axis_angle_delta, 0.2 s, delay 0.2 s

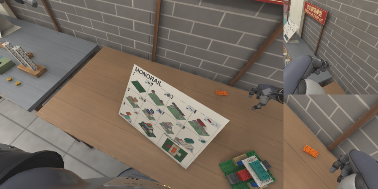R 559 -418 143, 0 0 -100, 100 3 0, 34, tips 15 13 125, 15 80 126, 7 43 74, -10 40 66, -22 40 59. L 418 371 560, 73 -39 -56, -52 -85 -8, 96, tips 15 12 123, 21 -106 124, 4 -106 125, -13 -107 122, -28 -104 102. Base. Head 13 55. Camera 120 16 681, 55 12 -82, 22 -98 0

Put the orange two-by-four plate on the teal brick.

right position: -0.1 -0.1 0.0; gripper: 3.4; thumb: 0.0 0.0 0.0; index: 0.0 0.0 0.0; middle: 0.0 0.0 0.0; ring: 0.0 0.0 0.0; little: 0.0 0.0 -0.1
left position: 0.1 -0.1 0.1; thumb: 0.0 0.0 0.0
base: 0.0 0.0 6.3
